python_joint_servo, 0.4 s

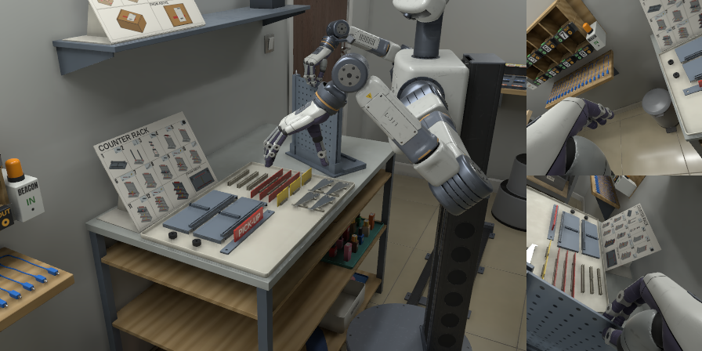R joints 126 99 -102 120 110 -75 -17, 396 -376 334, 3 5 -100, 75 66 5, 1, tips 14 38 124, 24 54 126, 6 55 125, -10 43 56, -22 39 54. L joints -35 74 79 111 88 -97 5, 363 533 383, 0 0 -100, -100 0 0, 96, tips 15 12 123, 21 -106 124, 4 -106 125, -13 -107 122, -28 -104 102. Torso joints 720. Base. Camera 252 1544 791, 17 -90 -40, -98 -17 -2
right.servo_j([2.195, 1.731, -1.784, 2.097, 1.928, -1.304, -0.297])
right.gripper.move(0.001)
right.move_thumb(0.014, 0.038, 0.124)
right.move_index(0.024, 0.054, 0.126)
right.move_middle(0.006, 0.055, 0.125)
right.move_ring(-0.010, 0.043, 0.056)
right.move_little(-0.022, 0.039, 0.054)
left.servo_j([-0.616, 1.283, 1.376, 1.944, 1.528, -1.697, 0.091])
left.gripper.move(0.096)
left.move_thumb(0.015, 0.012, 0.123)
left.move_index(0.021, -0.106, 0.124)
left.move_middle(0.004, -0.106, 0.125)
left.move_ring(-0.013, -0.107, 0.122)
left.move_little(-0.028, -0.104, 0.102)
torso.move(0.720)
base.move(0.000, 0.000, 0.000)

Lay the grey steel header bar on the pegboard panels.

right.servo_j([2.195, 1.731, -1.785, 2.096, 1.928, -1.303, -0.298])
right.gripper.move(0.014)
right.move_thumb(0.015, 0.031, 0.124)
right.move_index(0.024, 0.062, 0.125)
right.move_middle(0.007, 0.061, 0.125)
right.move_ring(-0.010, 0.040, 0.064)
right.move_little(-0.021, 0.039, 0.057)
